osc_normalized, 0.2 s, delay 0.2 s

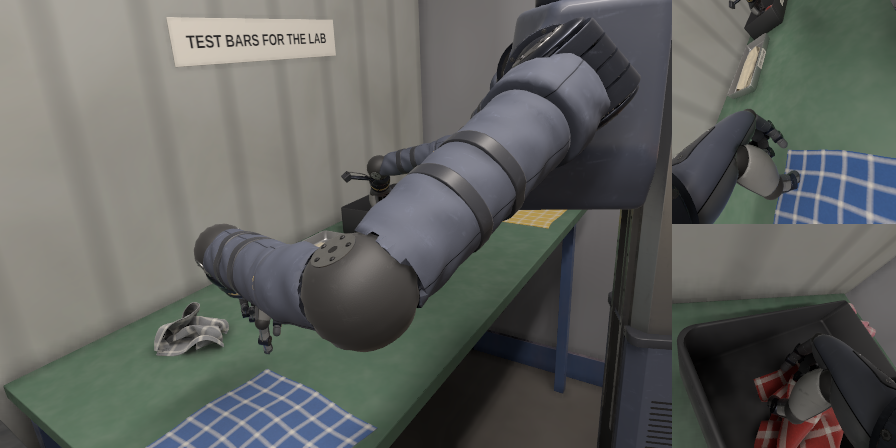R 494 -696 31, 0 1 -100, 20 -98 -1, 23, tips 15 20 124, 15 74 125, 6 43 75, -10 40 67, -21 39 60. L 491 171 112, 1 1 -100, -13 99 1, 22, tips 15 -21 124, 15 -72 126, 7 -44 74, -10 -40 66, -21 -39 59. Base. Camera 156 809 530, 29 -90 -31, -96 -28 -9

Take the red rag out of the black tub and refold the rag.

[0.001, 0.001, -0.040, 0.000, 0.000, 0.000, 0.52, 0.000, 0.000, 0.000, 0.000, 0.000, 0.000, 0.000, 0.000, 0.000, 0.000, 0.000, 0.000, 0.000, 0.000, 0.000, 0.000, 0.000, 0.000, 0.000, 0.000, 0.000, 0.55, 0.000, 0.000, 0.000, 0.000, 0.000, 0.000, 0.000, 0.000, 0.000, 0.000, 0.000, 0.000, 0.000, 0.000, 0.000, 0.000, 0.000, 0.000]
